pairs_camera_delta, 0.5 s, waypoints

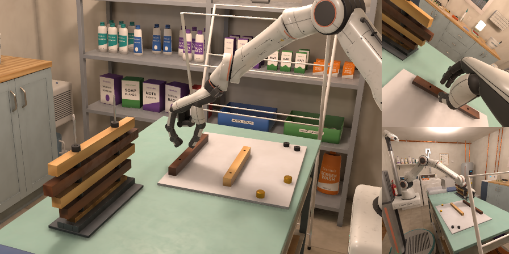R -18 49 1547, -4 95 30, -94 -15 32, 26, tips 22 44 175, 33 91 177, 9 91 177, -14 57 91, -30 56 82. Base. Camera 664, 2 -94 -34

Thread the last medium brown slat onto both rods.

position x=+15 y=+1 z=+50 rotation rx=+2.4 ry=+0.2 rz=-1.0 grip=+8 thumb thumb_x=+0 thumb_y=-5 thumb_z=+2 index index_x=+0 index_y=+3 index_z=+2 middle middle_x=+0 middle_y=+4 middle_z=+2 ring ring_x=+0 ring_y=+0 ring_z=+3 little little_x=+0 little_y=+0 little_z=+3 | base forward=+0 left=+0 turn_left=+0.0
